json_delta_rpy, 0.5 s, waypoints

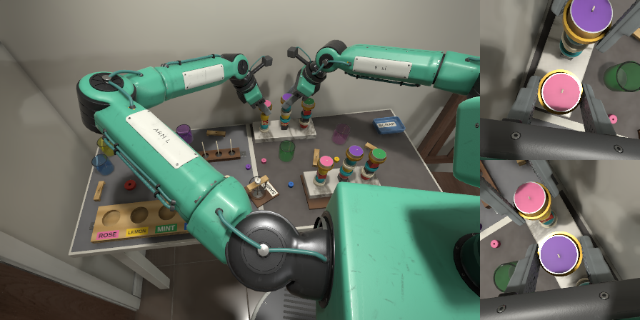R 650 226 164, 7 50 -86, 99 -13 0, 46. L 633 299 143, 20 -46 -87, -92 -39 0, 45. Base. Camera -59 250 788, 57 13 -81, 15 -99 -4

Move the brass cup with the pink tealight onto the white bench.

{"right": {"rotation": {"roll": -0.6, "pitch": 0.3, "yaw": 0.1}, "grip": 0.30}, "left": {"position": {"x": 0.0, "y": 0.0, "z": 22.0}, "rotation": {"roll": -0.4, "pitch": 0.3, "yaw": -0.5}, "grip": 0.30}, "base": {"forward": 0.0, "left": 0.0, "turn_left": -0.1}}
